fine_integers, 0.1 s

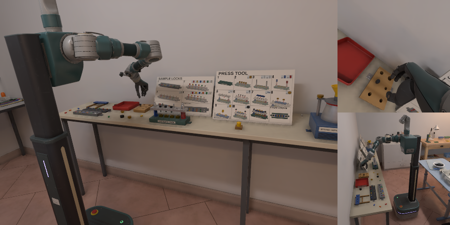R 628 -38 118, 0 0 -100, 100 -1 0, 36, tips 15 21 124, 23 72 125, 6 72 125, -10 40 66, -22 39 59. Base. Camera -623 -863 457, 85 42 -31, 41 -91 -8
62792,-3831,11799,-22317,-22089,48,3601,1515,2098,12419,2340,7211,12498,584,7187,12497,-984,4004,6576,-2164,3889,5935,0,0,0

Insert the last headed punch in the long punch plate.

64140,-1400,9231,-22360,-22132,-18,3586,1495,2076,12426,2337,7216,12496,581,7192,12494,-988,3995,6573,-2146,3891,5945,2,-5,-1
